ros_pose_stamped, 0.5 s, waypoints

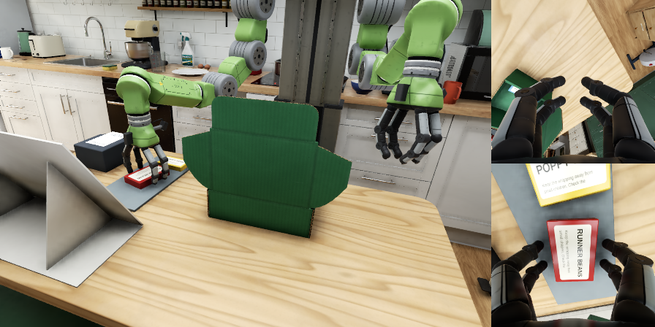R 514 -366 890, -1 0 -100, 26 97 0, 89, tips 19 -53 147, 18 53 147, -18 53 147, -18 -52 147. L 535 276 1069, 21 0 -98, 68 72 15, 23, tips 18 20 146, 18 -20 147, -18 -20 147, -18 20 147. Base. Camera 1168 159 1309, -85 -29 -44, -33 94 3
right_pose: {position: {x: 0.5143, y: -0.3661, z: 0.8903}, orientation: {x: -0.130, y: -0.992, z: -0.002, w: 0.004}}
right_gripper: {position: 0.0892}
right_thumb: {thumb_x: 0.0185, thumb_y: -0.0526, thumb_z: 0.1466}
right_index: {index_x: 0.0184, index_y: 0.0526, index_z: 0.1469}
right_middle: {middle_x: -0.0184, middle_y: 0.0529, middle_z: 0.1469}
right_ring: {ring_x: -0.0184, ring_y: -0.0524, ring_z: 0.1466}
left_pose: {position: {x: 0.5354, y: 0.2764, z: 1.0688}, orientation: {x: 0.375, y: 0.921, z: 0.040, w: 0.096}}
left_gripper: {position: 0.0233}
left_thumb: {thumb_x: 0.0184, thumb_y: 0.0196, thumb_z: 0.1463}
left_index: {index_x: 0.0184, index_y: -0.0197, index_z: 0.1468}
left_middle: {middle_x: -0.0184, middle_y: -0.0198, middle_z: 0.1466}
left_ring: {ring_x: -0.0184, ring_y: 0.0197, ring_z: 0.1466}
base: {forward: 0.0000, left: 0.0000, turn_left: 0.000}

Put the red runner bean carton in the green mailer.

right_pose: {position: {x: 0.5136, y: -0.3658, z: 0.8835}, orientation: {x: -0.129, y: -0.992, z: 0.001, w: 0.001}}
right_gripper: {position: 0.0860}
right_thumb: {thumb_x: 0.0185, thumb_y: -0.0486, thumb_z: 0.1466}
right_index: {index_x: 0.0184, index_y: 0.0503, index_z: 0.1469}
right_middle: {middle_x: -0.0184, middle_y: 0.0506, middle_z: 0.1469}
right_ring: {ring_x: -0.0184, ring_y: -0.0496, ring_z: 0.1466}
left_pose: {position: {x: 0.5351, y: 0.2765, z: 1.0689}, orientation: {x: 0.375, y: 0.921, z: 0.039, w: 0.096}}
left_gripper: {position: 0.0236}
left_index: {index_x: 0.0184, index_y: -0.0200, index_z: 0.1469}
left_middle: {middle_x: -0.0184, middle_y: -0.0201, middle_z: 0.1467}
left_ring: {ring_x: -0.0184, ring_y: 0.0197, ring_z: 0.1468}
base: {forward: 0.0000, left: 0.0001, turn_left: 0.000}
